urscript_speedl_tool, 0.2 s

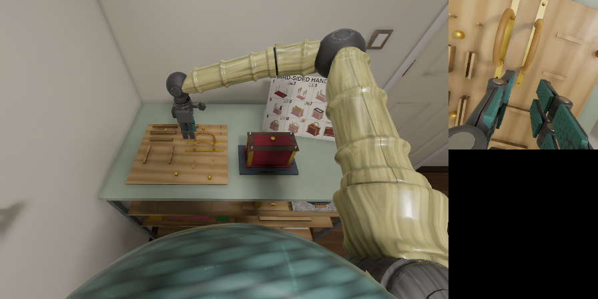R -156 585 574, 1 100 0, 0 0 -100, 32. Base. Head -10 51. Camera 728, 0 78 63, 100 0 0

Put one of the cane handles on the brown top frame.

speedl(in_tool([0.003, 0.000, 0.024, 0.00, 0.00, 0.00]), a=5)
rq_move(183)
set_base([0.000, 0.000, 0.00])
set_head([0.00, 0.00])
